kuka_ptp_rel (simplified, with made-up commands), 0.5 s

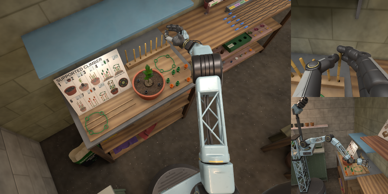R joints 24 70 -11 67 -51 -53 130, 1045 -370 1048, 97 16 -20, 16 -99 -1, 4, tips 0 -13 174, 30 0 174, 0 15 179, -30 108 170. Torso joints 638. Base. Camera 209 182 2051, 40 -16 -90, -44 -90 -3

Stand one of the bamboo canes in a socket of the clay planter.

PTP_REL {A1 1.57, A2 -3.80, A3 -1.38, A4 5.05, A5 -13.43, A6 -12.64, A7 2.73}
GRIP(0.0)
SET_ring({ring_x 0.0, ring_y -3.4, ring_z 2.2})
